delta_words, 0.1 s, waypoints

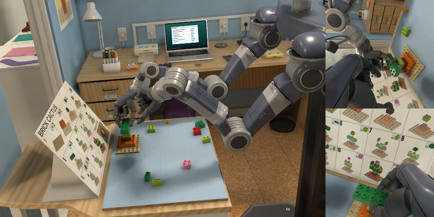R -202 667 1201, 2 87 -48, -100 1 -2, 16, tips 15 25 124, 15 66 125, 7 44 64, -10 41 58, -21 40 52. L -123 573 1082, -66 75 -2, 3 -1 -100, 36, tips 15 -11 124, 15 -82 126, 6 -43 74, -10 -40 66, -22 -39 60. Base. Camera 1606, -4 45 89, 100 8 0

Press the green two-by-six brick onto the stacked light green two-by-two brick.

R down 3 tipaway 0 close 15t501511497i501490497m500501499l501500500 L right 1 near 1 close 1t500500500i500500500m501500500r500500500l500500500 B500500500
